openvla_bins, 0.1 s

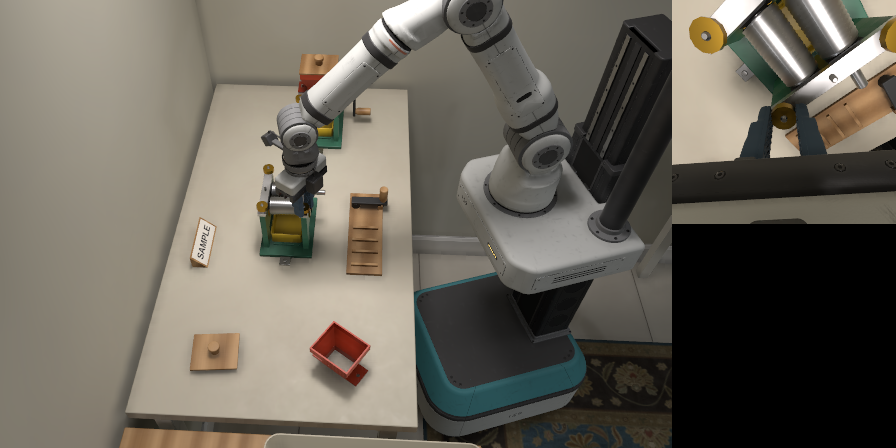R -69 -37 1322, 1 64 77, 60 -62 50, 22. Base. Camera 1142, -1 -63 -77

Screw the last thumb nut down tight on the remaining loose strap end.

128 128 128 128 133 134 0 128 128 128
